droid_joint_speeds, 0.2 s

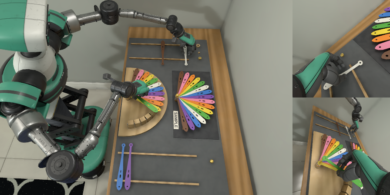R joints 97 48 -81 116 80 -60 15, 487 -37 912, -1 0 -100, 59 81 -1, 8, tips 15 35 124, 24 57 126, 6 58 125, -10 41 61, -22 40 55. L joints 98 36 -92 47 83 -48 12, 755 317 847, 1 0 -100, -100 4 -1, 20, tips 15 -29 124, 24 -64 126, 6 -65 126, -10 -40 66, -22 -39 59. Torso joints 178. Base. Camera 557 -574 1768, -3 52 -85, 100 4 -1

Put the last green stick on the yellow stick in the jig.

[-0.03, 0.02, 0.00, 0.00, 0.02, 0.03, -0.07, 1.00, 0.000, 0.000, 0.000, 0.000, 0.000, 0.000, 0.000, 0.000, 0.000, 0.000, 0.000, 0.000, 0.000, 0.000, 0.000, 0.00, 0.00, 0.00, -0.01, 0.00, 0.00, 0.00, 0.79, 0.000, 0.000, 0.000, 0.000, 0.000, 0.000, 0.000, 0.000, 0.000, 0.000, 0.000, 0.000, 0.000, 0.000, 0.000, 0.000, 0.000, 0.000, 0.00]
